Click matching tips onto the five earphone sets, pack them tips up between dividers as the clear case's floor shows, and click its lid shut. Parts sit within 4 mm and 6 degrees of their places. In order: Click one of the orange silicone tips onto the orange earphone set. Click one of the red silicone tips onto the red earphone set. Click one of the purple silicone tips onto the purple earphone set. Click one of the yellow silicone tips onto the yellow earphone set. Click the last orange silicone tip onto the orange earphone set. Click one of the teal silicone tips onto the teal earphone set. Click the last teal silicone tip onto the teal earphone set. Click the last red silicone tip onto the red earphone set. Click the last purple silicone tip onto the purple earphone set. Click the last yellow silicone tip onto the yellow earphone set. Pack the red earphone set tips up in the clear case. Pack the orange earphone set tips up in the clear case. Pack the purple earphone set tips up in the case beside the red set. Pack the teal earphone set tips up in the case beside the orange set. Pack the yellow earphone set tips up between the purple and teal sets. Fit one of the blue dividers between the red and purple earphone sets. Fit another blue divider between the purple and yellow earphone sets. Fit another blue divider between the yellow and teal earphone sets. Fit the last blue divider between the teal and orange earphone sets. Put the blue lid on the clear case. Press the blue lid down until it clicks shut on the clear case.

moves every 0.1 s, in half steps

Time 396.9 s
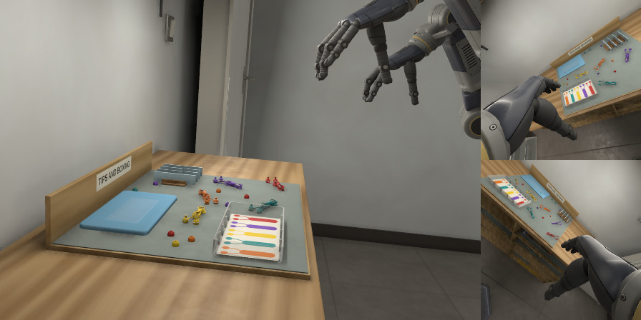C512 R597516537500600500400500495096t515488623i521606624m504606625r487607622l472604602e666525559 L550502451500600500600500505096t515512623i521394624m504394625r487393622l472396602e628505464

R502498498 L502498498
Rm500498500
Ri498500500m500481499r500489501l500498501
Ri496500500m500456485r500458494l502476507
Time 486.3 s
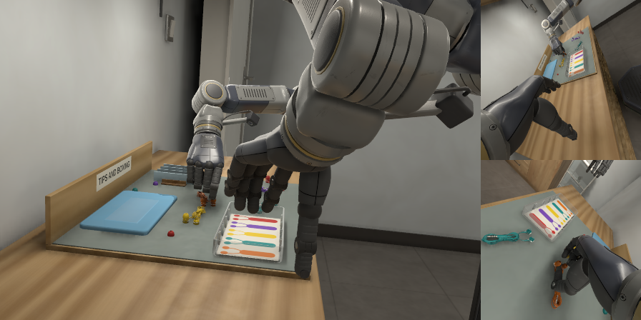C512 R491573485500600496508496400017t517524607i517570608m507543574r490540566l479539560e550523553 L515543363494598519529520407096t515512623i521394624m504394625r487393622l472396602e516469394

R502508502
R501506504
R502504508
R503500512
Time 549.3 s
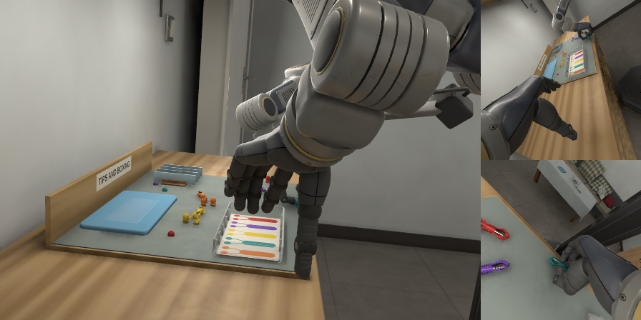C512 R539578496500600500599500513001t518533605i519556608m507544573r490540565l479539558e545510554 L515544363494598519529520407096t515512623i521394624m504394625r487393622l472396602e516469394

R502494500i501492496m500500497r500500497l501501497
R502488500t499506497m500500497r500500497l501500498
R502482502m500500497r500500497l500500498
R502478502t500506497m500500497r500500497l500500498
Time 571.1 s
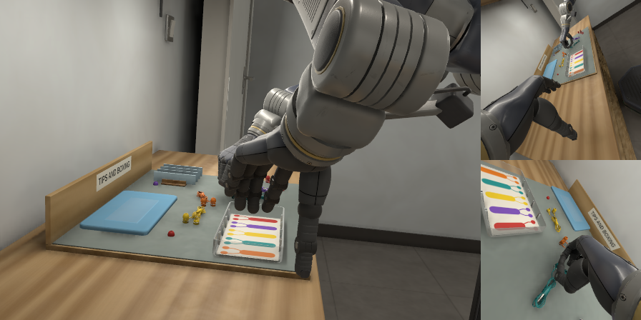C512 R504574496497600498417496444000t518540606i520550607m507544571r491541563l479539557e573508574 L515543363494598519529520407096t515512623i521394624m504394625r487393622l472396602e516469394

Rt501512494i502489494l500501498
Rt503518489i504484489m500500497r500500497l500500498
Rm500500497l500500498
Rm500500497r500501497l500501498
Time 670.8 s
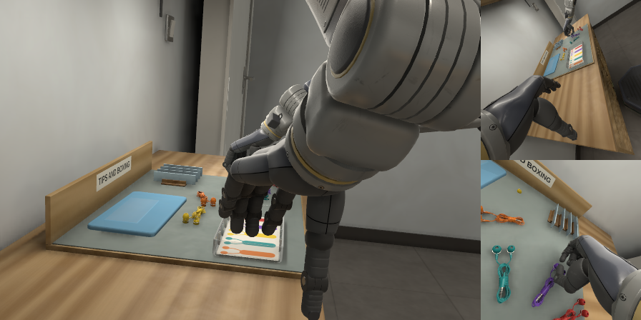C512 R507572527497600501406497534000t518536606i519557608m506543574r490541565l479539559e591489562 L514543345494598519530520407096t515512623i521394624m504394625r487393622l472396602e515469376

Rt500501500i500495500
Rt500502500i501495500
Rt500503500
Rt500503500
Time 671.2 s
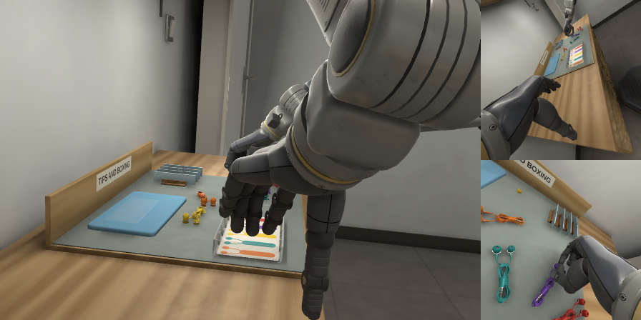C512 R507572527497600501406497534000t518538607i519552608m506543574r490541565l479539559e591489562 L514543345494598519530520407096t515512623i521394624m504394625r487393622l472396602e515469376

Rt500504500
R502500500t500504500
R502506500t500501499i500497499
R502512500t500502498i500497498m500500497r500500498l500500498
R502512500r500500497
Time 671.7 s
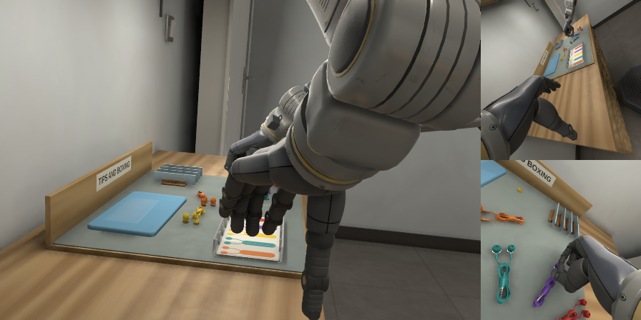C512 R507573527497600501406497534000t517540606i519551608m506543574r490541565l479539559e591490562 L514543345494598519530520407096t515512623i521394624m504394625r487393622l472396602e515469376

R504514499t501509495i502492495m500500497l500500497
Rt502515491i503486491m500500497r500500497
Rt503518489i504484489m500500497r500500497l501501498
Rm500500497l501501498
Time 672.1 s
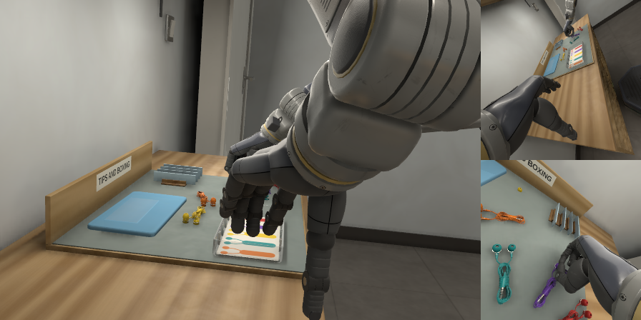C512 R507574527497600501406496533000t517540605i519550606m506544570r490541561l479540556e591491562 L514543345494598519530520407096t515512623i521394624m504394625r487393622l472396602e515469376

Rm500500497r500500497l501501498
Rt503517490l500500498
R504500501t502511494i502491494m500499500r499500500l501500500
R504492499t501500500i500503499m500499503r500499503l501499503
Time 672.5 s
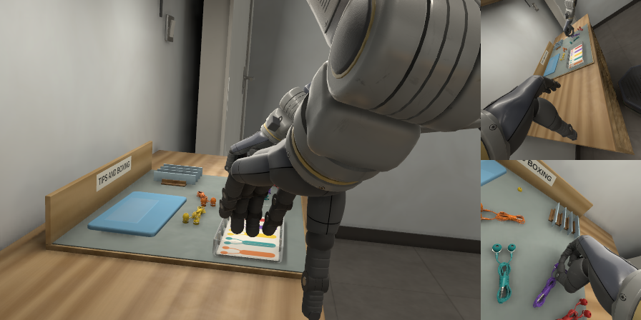C512 R507574527497600501406497534000t517541605i519551607m507543567r490541559l479540554e591490562 L514544345494598519530520407096t515512623i521394624m504394625r487393622l472396602e515469376

R502490500t500491502i498512501m500498505r500500506l500499504
R502490500t500490502i498512501r500500505
Rm500500502l500500503
R502496500t500496500m500501502r500500502
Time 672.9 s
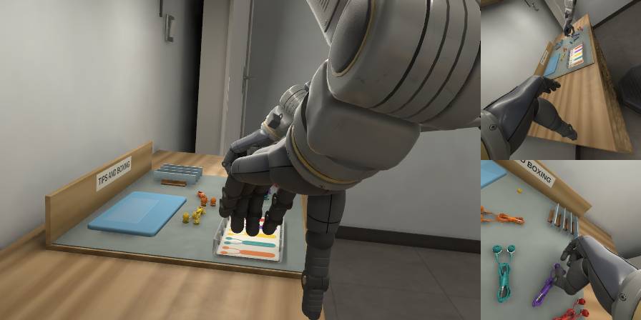C512 R507573527497600501406497534006t517531607i518563607m507542572r490540565l479539558e591489562 L514543345494598519530520407096t515512623i521394624m504394625r487393622l472396602e515469376

hold
Rt500500499
R500498498500498500500m500501501
R488494490500494500500
R469488480500488500500
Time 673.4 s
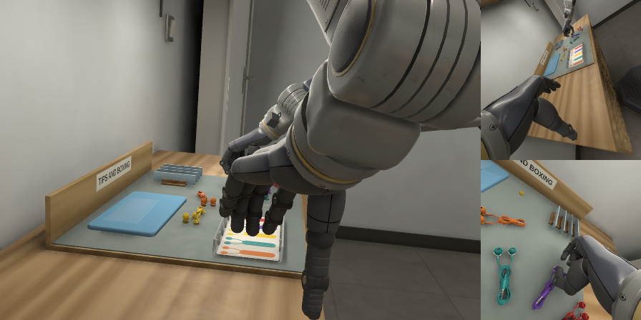C512 R505572526497600501405497531007t517531606i518563608m507543574r490540566l479539559e590489562 L514543345494598519530520407096t515512623i521394624m504394625r487393622l472396602e515469376

R443486464500476500500e438478489
R424488451500466500500e420476481
R412492444500456500500e410470473
R411496442500450502500e405466462
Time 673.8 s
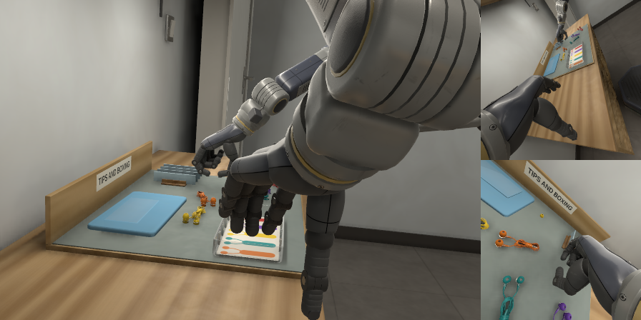C512 R488570515498600500400498502007t517531606i518563608m507543574r490540566l479539559e574483557 L514543345494598519530520407096t515512623i521394624m504394625r487393622l472396602e515469376

R421498448500452502500e412468456
R433498458498458502500e427478457
R434496461499462504500e444510469
R427504459501462504500e458572485
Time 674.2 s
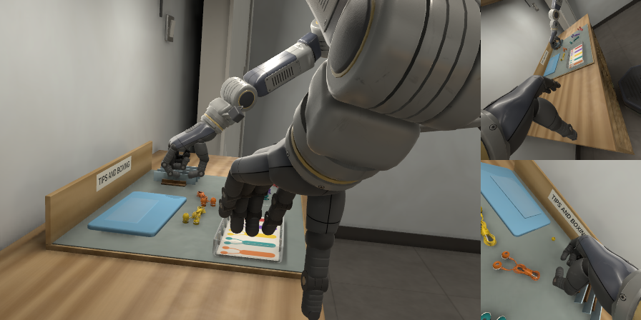C512 R471570505496600499404496471007t517531606i518563608m507543574r490540566l479539559e558479549 L514543345494598519530520407096t515512623i521394624m504394625r487393622l472396602e515469376

R426512455500460502500e460608484
R436520459500466500500e459596472
R447522465500476502500e459568464
R464516475500484502500e471544470
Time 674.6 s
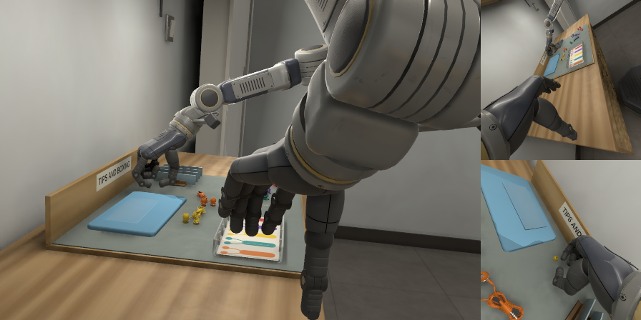C512 R457574496497600498413496450007t517531606i518563608m507543574r490540566l479539559e549498543 L514543345494598519530520407096t515512623i521394624m504394625r487393622l472396602e515469376

R478510484500490502500
R490506494
hold
hold
hold
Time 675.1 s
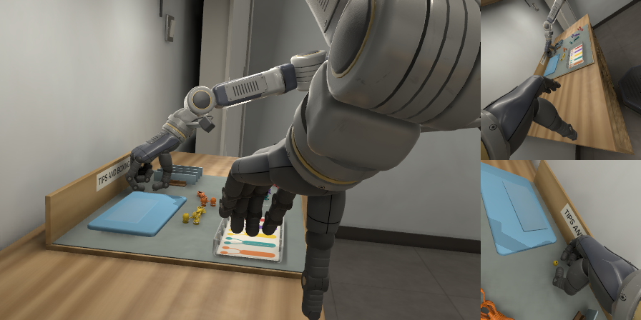C512 R455575495497600498415496448007t517531606i518563608m507543574r490540566l479539559e546502541 L514543345494598519530520407096t515512623i521394624m504394625r487393622l472396602e515469376

R502498500
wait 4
R504502491
R507504484
R505508487
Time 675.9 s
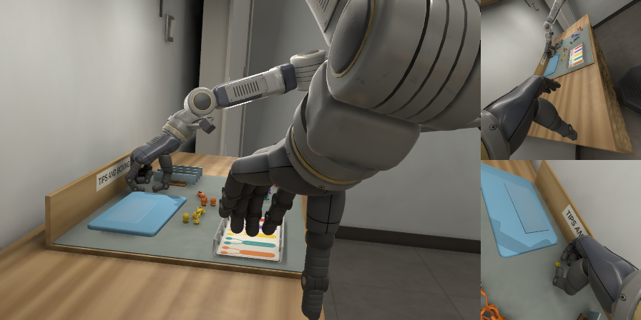C512 R455576493496600497415496448007t517531606i518563608m507543574r490540566l479539559e546502540 L514543345494598519530520407096t515512623i521394624m504394625r487393622l472396602e515469376

R503510497
R502510502
R502506502
R502502500
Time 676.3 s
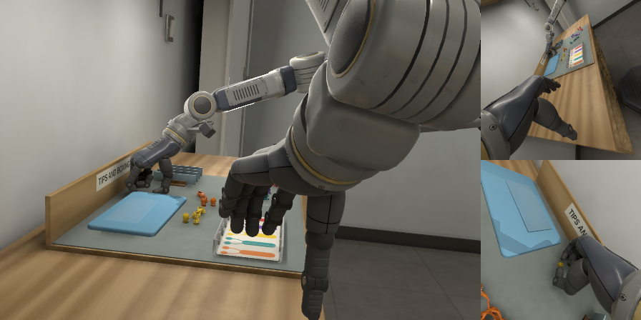C512 R455578493496600498415496448007t517531606i518563608m507543574r490540566l479539559e546503540 L514543345494598519530520407096t515512623i521394624m504394625r487393622l472396602e515469376

R502500500
hold
hold
R502500500
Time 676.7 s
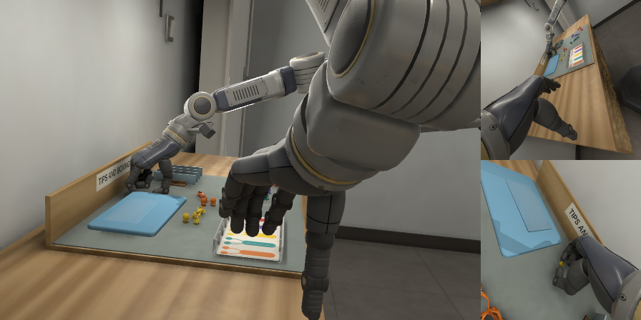C512 R455578492496600498415496448007t517531606i518563608m507543574r490540566l479539559e546503540 L514543345494598519530520407096t515512623i521394624m504394625r487393622l472396602e515469376

hold
hold
Rt500501500i500499500
Rt500505500i500495500
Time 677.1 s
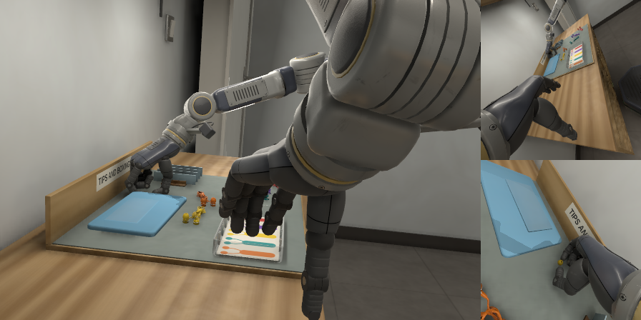C512 R455578492496600498415496448007t517531606i518563608m507543574r490540566l479539559e546504540 L514543345494598519530520407096t515512623i521394624m504394625r487393622l472396602e515469376

hold
Ri500495500
Ri500495500
Rt500497500i500499500
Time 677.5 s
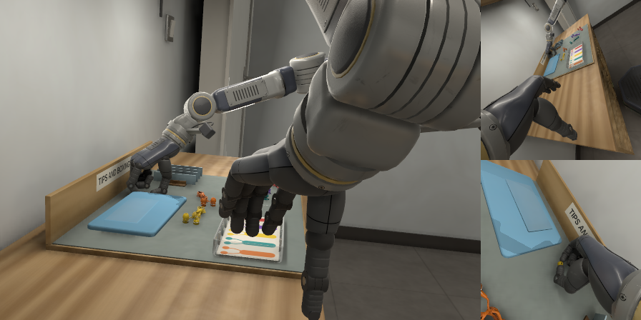C512 R455578492496600498415496448000t517535606i518558608m507543574r490540566l479539559e546504540 L514543345494598519530520407096t515512623i521394624m504394625r487393622l472396602e515469376

Rt500498499i500500499m500500499r500500499l500500499
Rt500500499i500499499m500500498r500500498l500500498
Rm500500497r500500497
Ri500498500
Rl500500499
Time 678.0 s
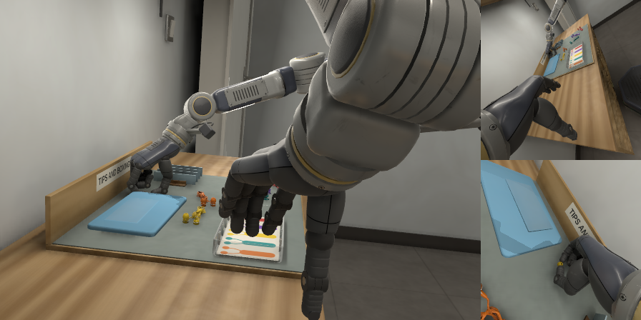C512 R455578492496600498415496448001t517534605i519557608m507543571r490540563l478539557e546504540 L514543345494598519530520407096t515512623i521394624m504394625r487393622l472396602e515469376

hold
hold
R502498500r500501499
hold
Rt500501500
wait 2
R502490500i500498499
R502484500
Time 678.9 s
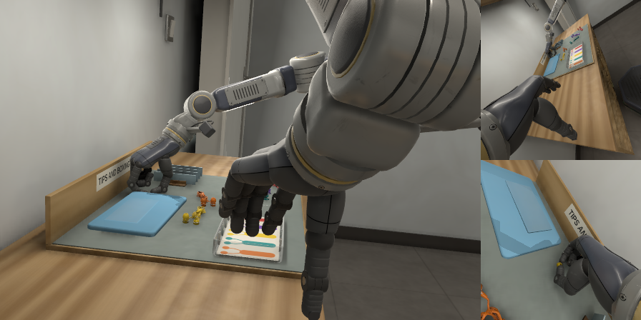C512 R455577492496600498415496448000t517535606i519556607m507543571r490541562l478539557e546503540 L514543345494598519530520407096t515512623i521394624m504394625r487393622l472396602e515469376

R502482502
R502484502t500501500
Ri500499500
hold
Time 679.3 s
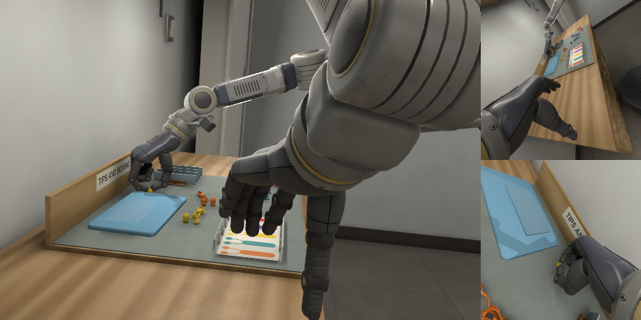C512 R455575493496600498415496448000t517535606i519556608m507543571r490541562l478539557e546502540 L514543345494598519530520407096t515512623i521394624m504394625r487393622l472396602e515469376

hold
R503480495500496500500t500502499
R510466488500490500500i500498499e500482502
R528468467500476500500
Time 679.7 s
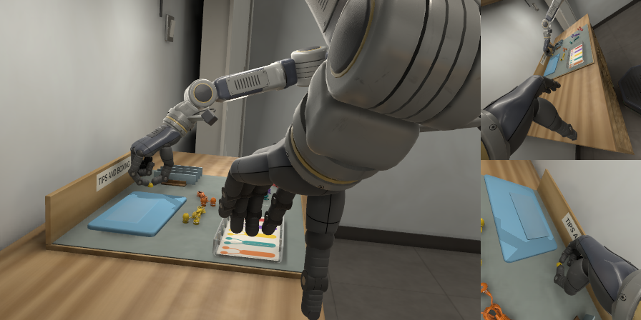C512 R457570491497600498418496443000t517535606i519556608m507543571r490541562l478539557e546500541 L514543345494598519530520407096t515512623i521394624m504394625r487393622l472396602e515469376

R545482445502458500500
R552492431502448500500
R555496424500444500500e489522486
R556500422500444500500e483518481
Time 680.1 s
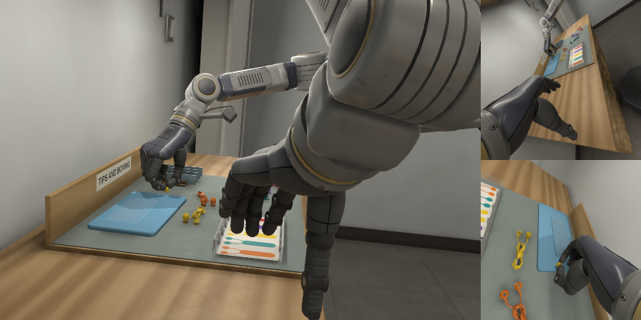C512 R468569475498600497446497416000t517535606i519556608m507543571r490541562l478539557e546503540 L514544345494598519530520407096t515512623i521394624m504394625r487393622l472396602e515469376

R557498426500444500500e481516478
R556498428500446500500
R551498433500450498500
R543500443500458498500
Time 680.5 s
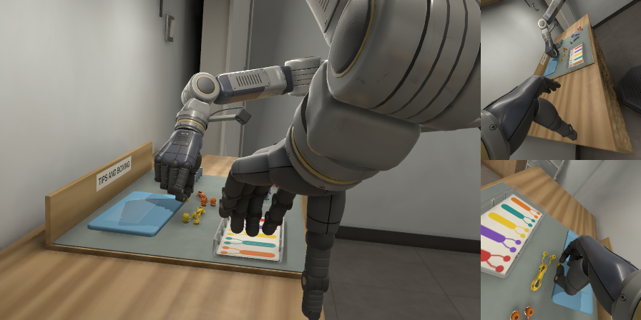C512 R479569460499600497483497401000t517535606i519556608m507543571r490541562l478539557e542506535 L514543345494598519530520407096t515512623i521394624m504394625r487393622l472396602e515469376

R532500458500468500500
R521506475500480500500
R511510487500490500500
R505508497
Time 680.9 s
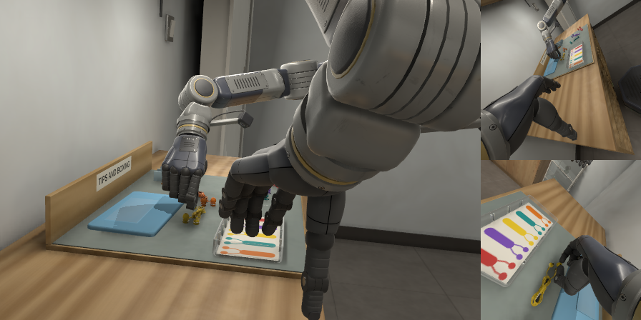C512 R483570454500600497497497400000t517535606i519556608m507543571r490541562l478539557e539508531 L514544345494598519530520407096t515512623i521394624m504394625r487393622l472396602e515469376

hold
hold
hold
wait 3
R506502499
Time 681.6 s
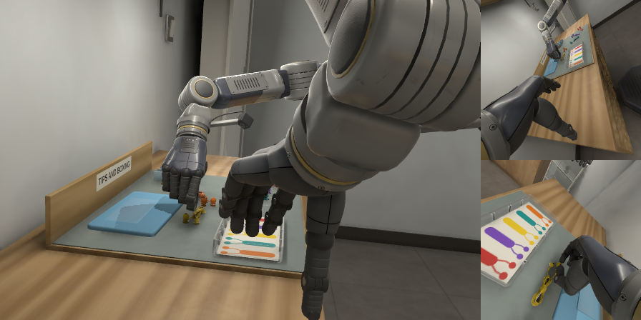C512 R483570455500600497496497400000t517535606i519556608m507543571r490541562l478539557e539508531 L514544345494598519530520407096t515512623i521394624m504394625r487393622l472396602e515469376

R512504497
R514506499
R512508499
R506506499e497498497
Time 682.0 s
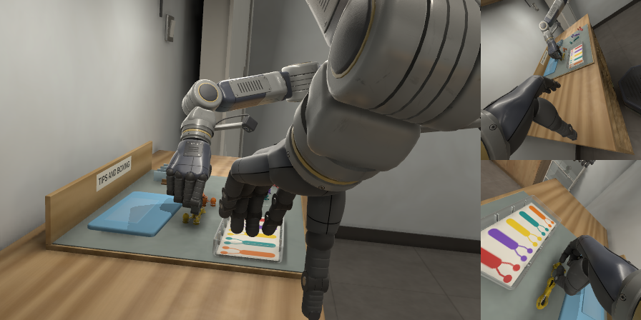C512 R485572454500600497496497400000t517535606i519556608m507543571r490541562l478539557e540509532 L514543345494598519530520407096t515512623i521394624m504394625r487393622l472396602e515469376

R502506500
R500504498
R500504498
R500502498
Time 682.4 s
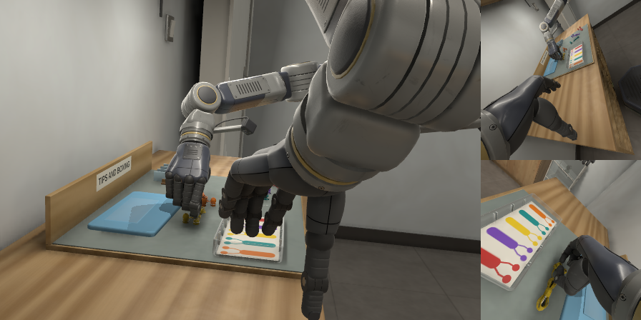C512 R485573454500600497497497400000t517535606i519556608m507543571r490541562l478539557e540509531 L514544345494598519530520407096t515512623i521394624m504394625r487393622l472396602e515469376

hold
R502502500
R502502502
hold
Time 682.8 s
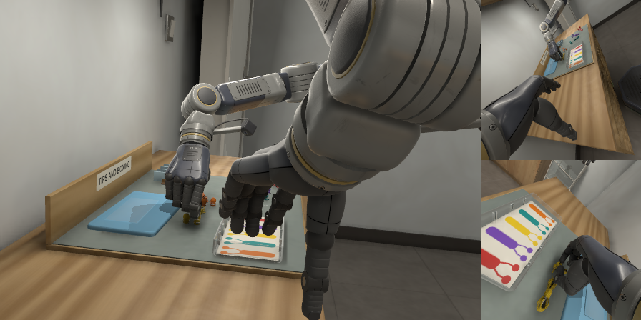C512 R485574454500600497496497400000t517535606i519556608m507543571r490541562l478539557e540510531 L514544345494598519530520407096t515512623i521394624m504394625r487393622l472396602e515469376

hold
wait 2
Rt500501500i500499500
Rt500499500i500499500
Rt500498500i500502500
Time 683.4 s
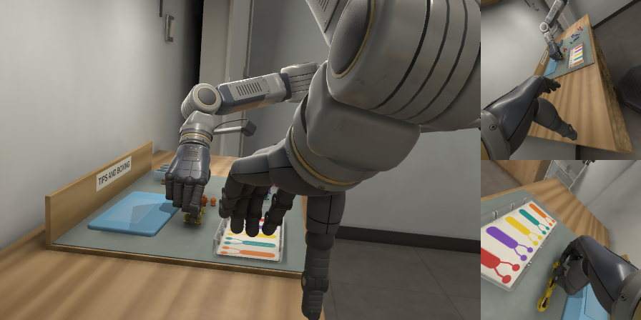C512 R485574454500600497496497400000t517535606i519555608m507543571r490541562l478539557e540510531 L514544345494598519530520407096t515512623i521394624m504394625r487393622l472396602e515469376

Rt500494501i499508500m500500501r500500501l500500501
Rt500497500m500500502r500500502l500500502
hold
Rm499500502r500500502
